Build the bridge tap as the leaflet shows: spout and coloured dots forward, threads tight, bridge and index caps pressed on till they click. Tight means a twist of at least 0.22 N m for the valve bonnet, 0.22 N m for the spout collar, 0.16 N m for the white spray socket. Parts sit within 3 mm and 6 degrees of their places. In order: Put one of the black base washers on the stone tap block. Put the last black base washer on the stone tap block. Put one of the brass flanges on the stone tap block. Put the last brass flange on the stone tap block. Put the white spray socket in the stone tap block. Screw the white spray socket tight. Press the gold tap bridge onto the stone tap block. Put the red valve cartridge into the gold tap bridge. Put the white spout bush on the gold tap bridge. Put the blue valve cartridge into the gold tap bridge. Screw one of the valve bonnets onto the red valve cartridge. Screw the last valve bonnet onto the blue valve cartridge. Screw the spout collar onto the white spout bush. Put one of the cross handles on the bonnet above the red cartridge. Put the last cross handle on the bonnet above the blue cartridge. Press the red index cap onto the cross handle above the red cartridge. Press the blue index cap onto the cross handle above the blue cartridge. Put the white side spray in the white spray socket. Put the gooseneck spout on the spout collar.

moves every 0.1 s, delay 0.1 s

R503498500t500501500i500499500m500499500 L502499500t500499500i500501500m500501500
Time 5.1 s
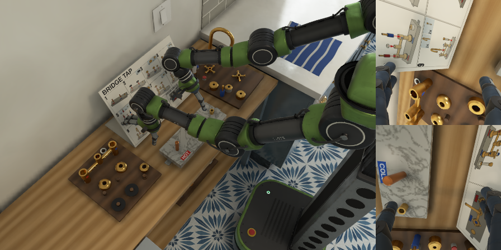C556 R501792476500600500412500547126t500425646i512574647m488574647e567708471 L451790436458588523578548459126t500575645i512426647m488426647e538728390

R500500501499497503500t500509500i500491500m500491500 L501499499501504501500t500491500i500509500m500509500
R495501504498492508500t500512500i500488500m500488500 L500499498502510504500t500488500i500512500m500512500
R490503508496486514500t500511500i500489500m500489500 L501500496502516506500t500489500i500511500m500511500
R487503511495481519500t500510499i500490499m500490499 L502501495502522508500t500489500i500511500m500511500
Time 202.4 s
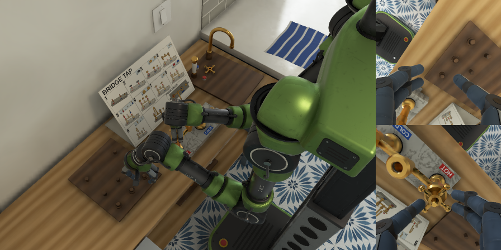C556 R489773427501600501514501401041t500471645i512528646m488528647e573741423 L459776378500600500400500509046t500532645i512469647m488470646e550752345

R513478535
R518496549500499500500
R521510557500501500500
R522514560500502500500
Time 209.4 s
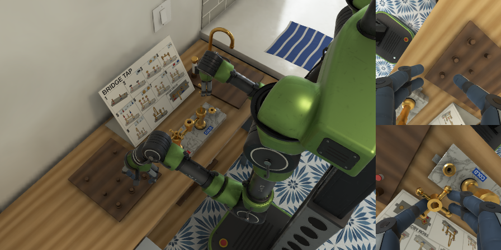C556 R517773474499600502509502400028t500477645i512522646m488523646e597750436 L459775378500600500400500509046t500532645i512469647m488470646e550752345

R492475442
R494489456499499500500
R496504472
R499510488
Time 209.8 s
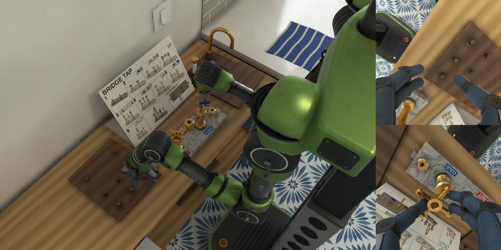C556 R514769458500600502510502401028t500477645i512522646m488523646e594749433 L459776378500600500400500509046t500532645i512469647m488470646e550752345

hold
hold
R501500500
hold
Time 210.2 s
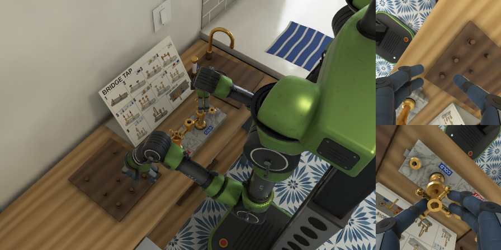C556 R514771457500600501510501401028t500477645i512522646m488523646e595750433 L459775378500600500400500509046t500532645i512469647m488470646e550752345

hold
R500499500500499499500
R500500501499498499500
R500502501499498499500
R501505501
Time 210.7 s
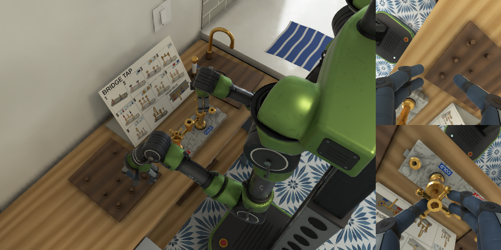C556 R513771457501600501512500401028t500477645i512522646m488523646e594749433 L459775378500600500400500509046t500532645i512469647m488470646e550752345

R501507500
R502509499
R502513499
R501517500
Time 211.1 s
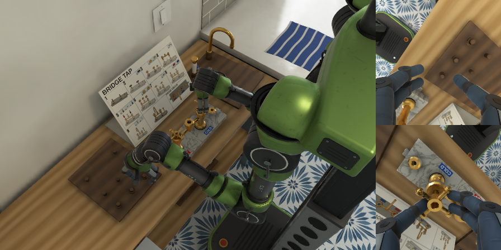C556 R513774457501600500512500401028t500477645i512522646m488523646e595750433 L459775378500600500400500509046t500532645i512469647m488470646e550752345

R501518500
R501515500
R501509500
hold
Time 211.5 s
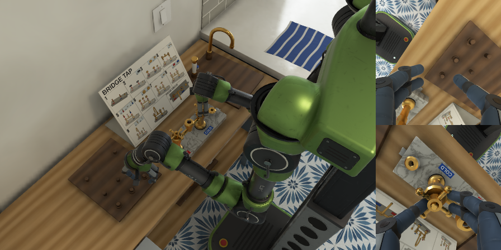C556 R513780457501600500513500401028t500477645i512522646m488523646e597750433 L459775378500600500400500509046t500532645i512469647m488470646e550752345

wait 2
Rt500505499i500496499m500495499
Rt500501500i500499500m500499500
Rt500498500i500502500m500502500
Rt500497500i500503500m500503500
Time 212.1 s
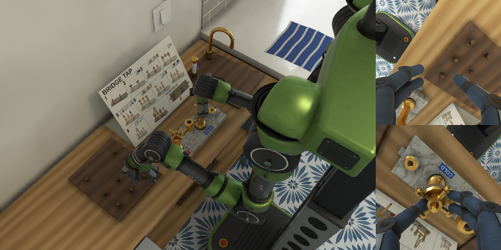C556 R513780457501600500512500401030t500476645i512523647m488524647e597750433 L459776378500600500400500509046t500532645i512469647m488470646e550752345

Rt500496500i500504500m500504500
hold
Ri500503500
Rt500498500
Rm500501500
R502498499i500501500
Rt500499500
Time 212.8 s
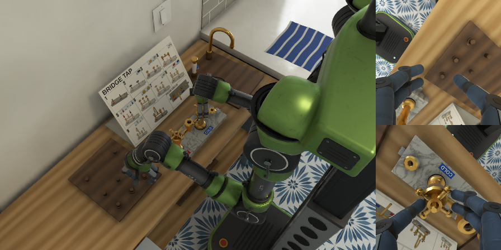C556 R513780457501600500512500401040t500471645i512528647m488528647e597750433 L459775378500600500400500509046t500532645i512469647m488470646e550752345

R501497500
R501492500
R501481500
R502471505
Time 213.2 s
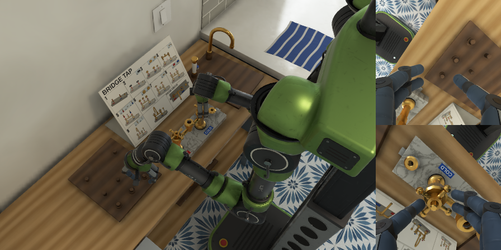C556 R513777457501600500513500401041t500471645i512528647m488528647e596750433 L459776378500600500400500509046t500532645i512469647m488470646e550752345

R503465513
R505474527500500501500
R506493541
R507511553500501502500
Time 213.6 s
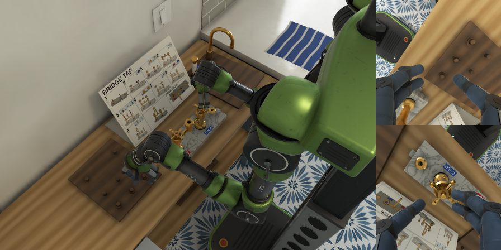C556 R514769467500600500513500401041t500471645i512528647m488528647e594749435 L459776378500600500400500509046t500532645i512469647m488470646e550752345

R508520558500501502500
R508522559500501503500
R508523559500500503500
R508523559500500503500
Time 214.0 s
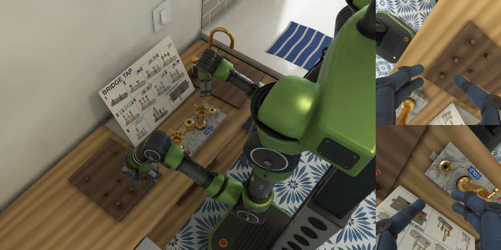C556 R517776485498600499512499401041t500471645i512528647m488528647e596750439 L459775378500600500400500509046t500532645i512469647m488470646e550752345

R508523559501500503500
R508523559501501503500
R508523559501501503500
R507522558500501503500
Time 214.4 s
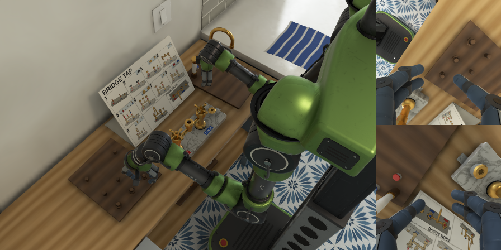C556 R519786509495600499511499401041t500471645i512528647m488528647e596749445 L459775378500600500400500509046t500532645i512469647m488470646e550752345

R507522558
R507526555501500503500
R506531548
R505535534501500502500
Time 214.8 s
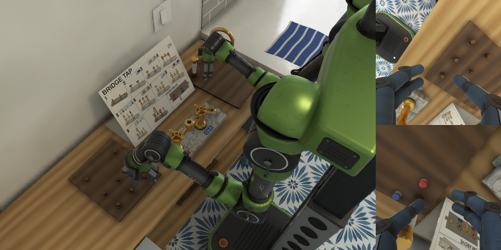C556 R521794526492600499511499401041t500471645i512528647m488528647e593747453 L459775378500600500400500509046t500532645i512469647m488470646e550752345

R503534518
R502526506
R501514501
hold
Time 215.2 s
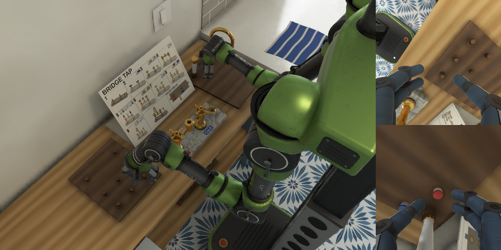C556 R522804531491600499511500401041t500471645i512528647m488528647e592746455 L459775378500600500400500509046t500532645i512469647m488470646e550752345

hold
hold
R499506499t500504500i500496500m500496500
R498511500500501500500i500495500m500495500
R498515500t500505500m500495500
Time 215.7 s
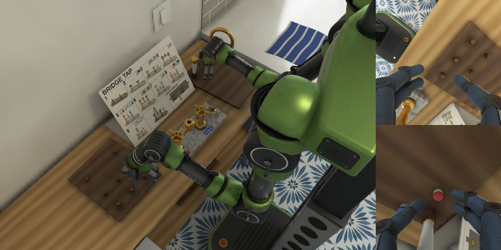C556 R521806531491600499510500401036t500473645i512526647m488526647e592746455 L459775378500600500400500509046t500532645i512469647m488470646e550752345

R498515500t500502500
R499513500t500506499i500495499m500495499
R499510500t500502500i500498500m500498500
R500506500t500500501i500500501m500501500
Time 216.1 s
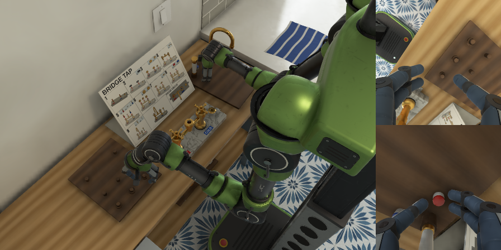C556 R521811531491600499510500400028t500477645i512522646m488522646e591745456 L459775378500600500400500509046t500532645i512469647m488470646e550752345

Ri500502500m500502500
Rt500499500
hold
Ri500502501
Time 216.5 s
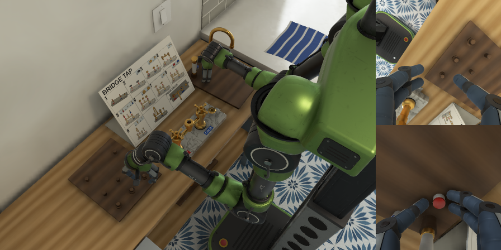C556 R521812531491600499510500400029t500476645i512522646m488523646e591745456 L459775378500600500400500509046t500532645i512469647m488470646e550752345

Rt500504500i500498501m500496500
Ri500497501
Rt500504500m500496500
Rt500505500i500496500m500496500
Rt500505500i500495500m500496500
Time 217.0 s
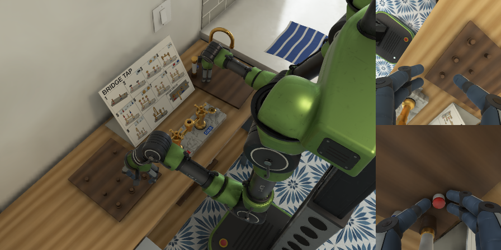C556 R521811531492600499510500400023t500480645i512521646m488519646e590745456 L459775378500600500400500509046t500532645i512469647m488470646e550752345

Rt500505500m500496500
Rt500505500i500496500m500496500
Rt500505500i500496500m500496500
Rt500499500i500496500m500495500
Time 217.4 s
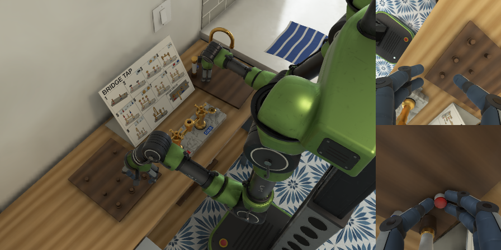C556 R520811531492600499510500400014t500486646i512518646m488515647e590745456 L459775378500600500400500509046t500532645i512469647m488470646e550752345

Rt500501500i500499500m500499500
Rt500506498i500497499m500496499
Rt500512495i500494498m500494497
R501500500t500514494i500491497m500491496
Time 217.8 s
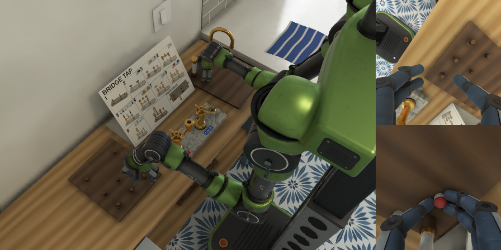C556 R520811531492600499510500400012t500487646i512517646m488514647e590745456 L459775378500600500400500509046t500532645i512469647m488470646e550752345

R502494500
R503488499i500490497m500490496
R504481498
R505477495
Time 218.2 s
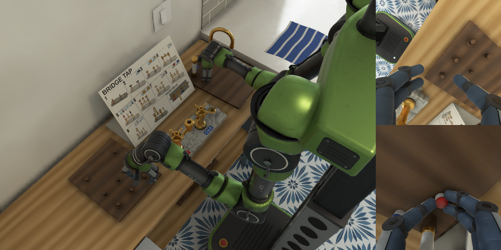C556 R521808531491600499510500400010t500489644i512517646m488514646e591746455 L459775379500600500400500509046t500532645i512469647m488470646e550752345

R506475490
R506473482
R507466472
R508459464
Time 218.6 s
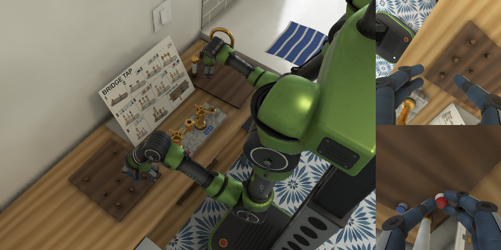C556 R523799526491600500510500400010t500489644i512517646m488514646e595747451 L459775378500600500400500509046t500532645i512469647m488470646e550752345

R507455458
R505455454
R499460449499500500500
R492466446
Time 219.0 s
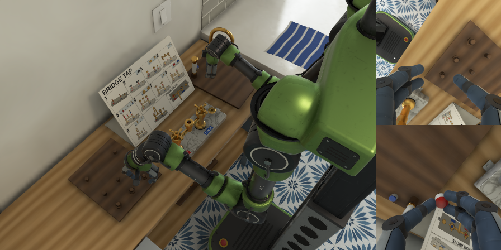C556 R524785512491600500510501400010t500489644i512517646m488514646e599750444 L459775378500600500400500509046t500532645i512469647m488470646e550752345

R484475443
R479482441
R476486440498500500500
R474488441
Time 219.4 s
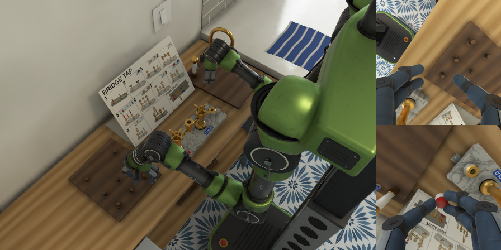C556 R517776490491600499510500400009t500489644i512517646m488514646e599750440 L459775378500600500400500509046t500532645i512469647m488470646e550752345

R474489441
R474490441
R474489441499499500500
R473489441t500510496i500489496m500490496
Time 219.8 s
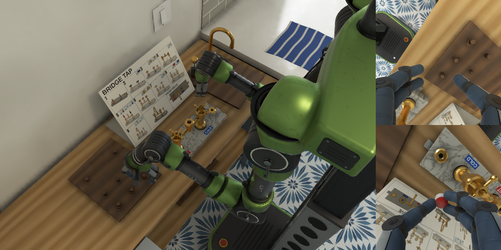C556 R509773472491600499510499400009t500489644i512517646m488514646e593749436 L459775378500600500400500509046t500532645i512469647m488470646e550752345

R473489441498500499500
R474489442
R474489442498500500500
R474490442
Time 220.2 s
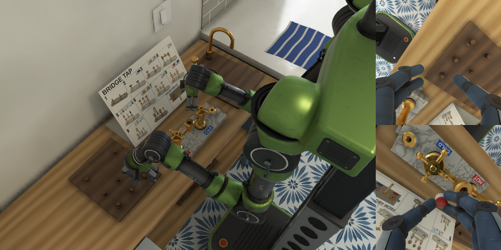C556 R498769449492600497510498400009t500489645i512517646m488514646e584746432 L459776378500600500400500509046t500532645i512469647m488470646e550752345

R474490442 L502499500
R476492446
R483502460499500500500
R491512476
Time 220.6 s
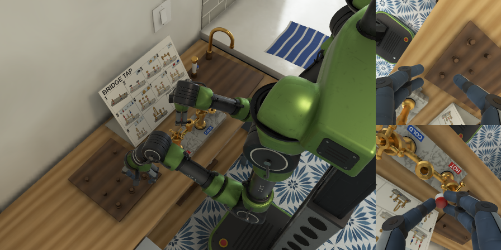C556 R490766432491600497510498401009t500489645i512517646m488514646e575742426 L459775378500600500400500509046t500532645i512469647m488470646e550752345

R497513490
hold
hold
hold
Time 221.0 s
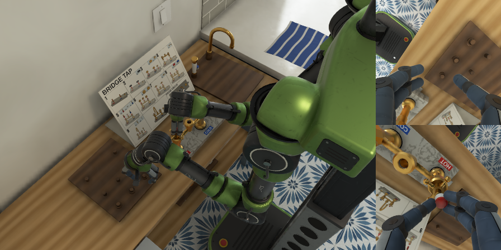C556 R488770428492600496510497401009t500489645i512517646m488514646e575742425 L459775378500600500400500509046t500532645i512469647m488470646e550752345

hold
R503501502499500502500t500513494i500487495m500488495
R503502503498499503500t500522488i500480491m500480491
R504504504t500527485i500476489m500477489
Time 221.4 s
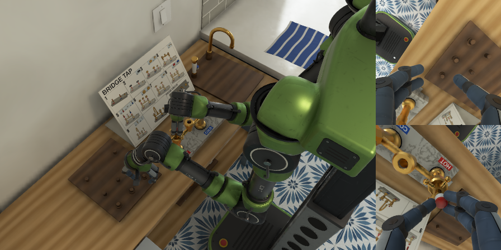C556 R488771428490599495510496401009t500489644i512516646m488513646e576743425 L459776378500600500400500509046t500532645i512469647m488470646e550752345

R503505502
R502507501
R501508500i500476489
R501510500
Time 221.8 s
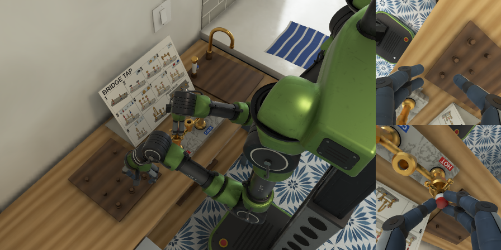C556 R488773429489599494511495401007t500490644i512516646m488512646e578743426 L459775378500600500400500509046t500532645i512469647m488470646e550752345

R501511500
R502512500
R502511500
R503509500
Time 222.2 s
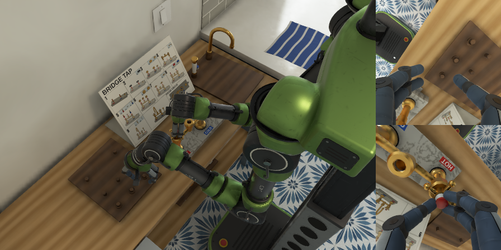C556 R488776429489599494511495401007t500490644i512516645m488512646e578744426 L459775378500600500400500509046t500532645i512469647m488470646e550752345

hold
hold
R502508500t500527484i500478491
hold
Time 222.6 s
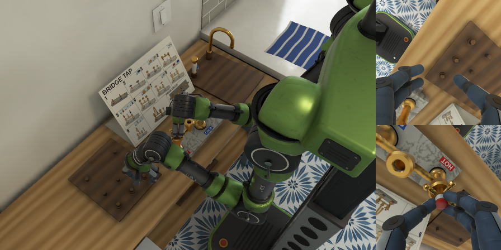C556 R488776429489599494511495401007t500490644i512516645m488512645e578744426 L459775378500600500400500509046t500532645i512469647m488470646e550752345

hold
R503505499
R503502499
R503499499
R503496499
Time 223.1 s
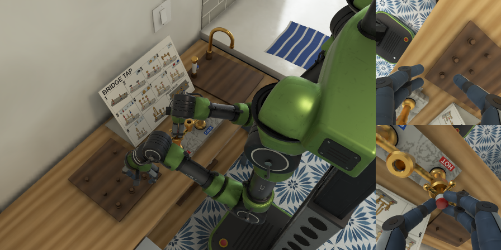C556 R488776429489599494511495401007t500490644i512516645m488512646e578744426 L459776378500600500400500509046t500532645i512469647m488470646e550752345

R503496499
hold
hold
R503499499t500514493i500488496m500488495
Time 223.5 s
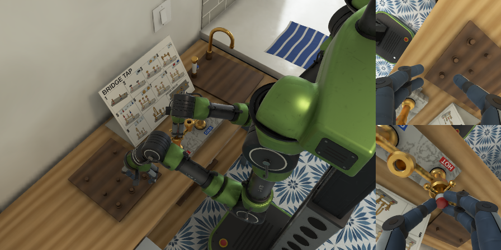C556 R488776429489599494511495401008t500490644i512516646m488512646e578744426 L459776378500600500400500509046t500532645i512469647m488470646e550752345

R503501499t500501500i500499500m500499500
Rt500499500i500501500m500501500
R502498500t500498500i500503500m500503500
R502488500500499500500t500498499i500504500m500503500
R502477502500496500500t500491500i500508500m500508500
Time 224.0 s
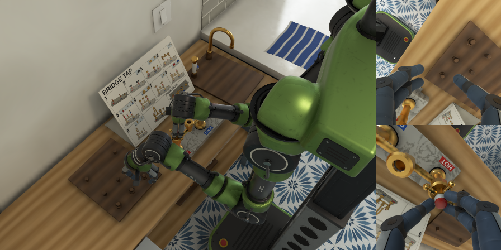C556 R488775428489599494511495401014t500486644i512519646m488516646e578744426 L459775378500600500400500509046t500532645i512469647m488470646e550752345

R505466508500490500500t500489501i500507501m500508500
R508465517501485500500t500492501i500503501m500506500
R515478533501486500500i500499501
R521495548502490500500t500499500i500498500
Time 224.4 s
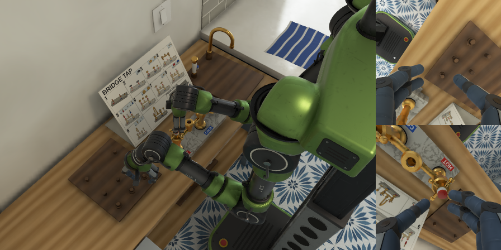C556 R490765432490599493523496403030t500477645i512524647m488523646e579744428 L459775378500600500400500509046t500532645i512469647m488470646e550752345

R525508558502494500500
R527513562502496500500
R527514562502497500500
R527514561503497500500
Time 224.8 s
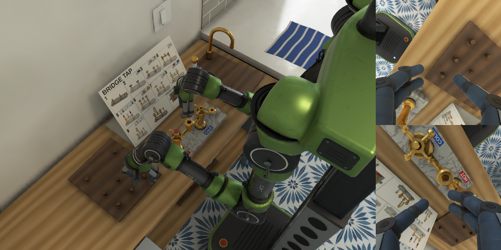C556 R499768455491599494531497405030t500476645i512523646m488523646e588748434 L459775378500600500400500509046t500532645i512469647m488470646e550752345

R527513561503496500500
R527514560503496500500
R527514561503496500500
R527514561503496500500
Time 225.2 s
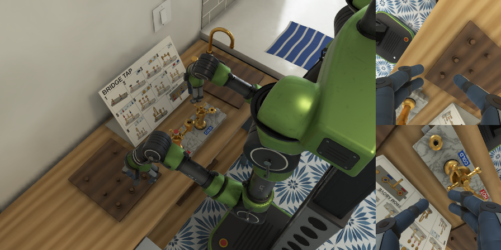C556 R507772473491600496535500406030t500476645i512523646m488523646e596750438 L459775378500600500400500509046t500532645i512469647m488470646e550752345

R526513561503497501500
R526513561503497501500
R526514561503497500500
R526514561503496500500
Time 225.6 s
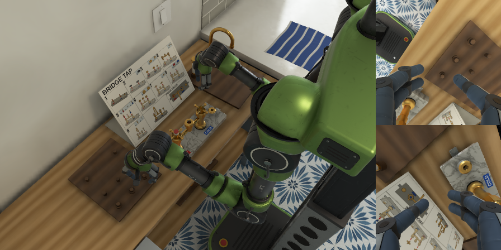C556 R516777495491600499539502408030t500476645i512523646m488523646e600750441 L459775378500600500400500509046t500532645i512469647m488470646e550752345

R526514561503496500500
R526513561503496501500
R523515561502496501500
R518518561502496500500
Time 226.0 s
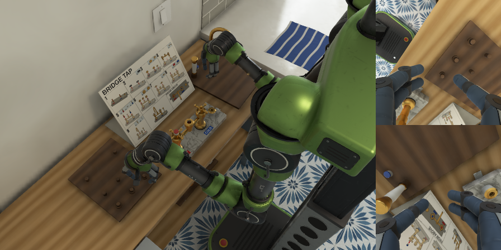C556 R525783519491600501544505410030t500476645i512523646m488523646e601750447 L459775378500600500400500509046t500532645i512469647m488470646e550752345

R505525558502496500500
R492531553502496500500
R477536545502497501500
R468537537501497501500
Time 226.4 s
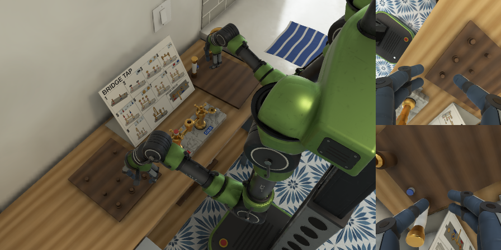C556 R524793539491600502549506413030t500476645i512523646m488523646e595746458 L459775378500600500400500509046t500532645i512469647m488470646e550752345

R469532528501497500500
R474524519
R484514510
hold
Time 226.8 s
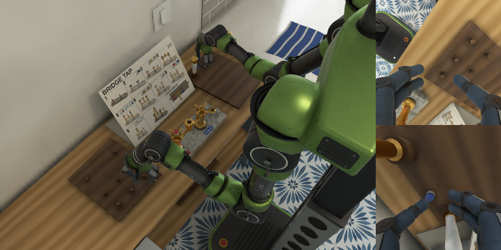C556 R515803548491600502551506414030t500476645i512523646m488523646e586740467 L459775379500600500400500509046t500532645i512469647m488470646e550752345

hold
hold
hold
hold
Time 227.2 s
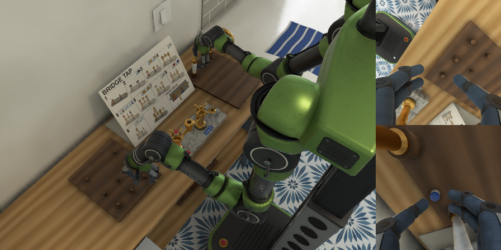C556 R514804548491600502551507414030t500476645i512523646m488523646e586740467 L459775378500600500400500509046t500532645i512469647m488470646e550752345

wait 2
R500499499
hold
R500500499
hold
